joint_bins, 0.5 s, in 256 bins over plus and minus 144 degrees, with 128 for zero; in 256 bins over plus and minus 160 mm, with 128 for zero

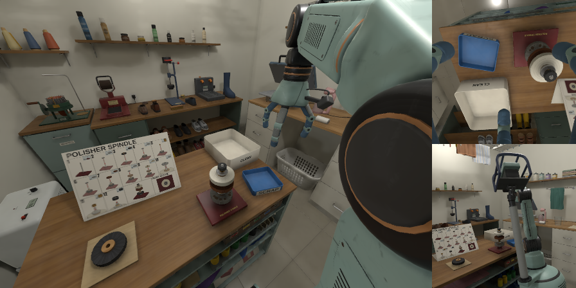R joints 42 -7 79 7 100 -94, 283 -208 406, -1 0 -100, 60 80 -1, 116, tips 0 -67 146, 57 33 146, -57 33 146. Torso joints 162. Base. Camera 57 163 613, 72 -44 -54, -52 -85 0

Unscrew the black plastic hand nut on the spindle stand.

117 129 133 126 121 184 142 128 137 128 116 121 128 140 121 128 128 128 128 128
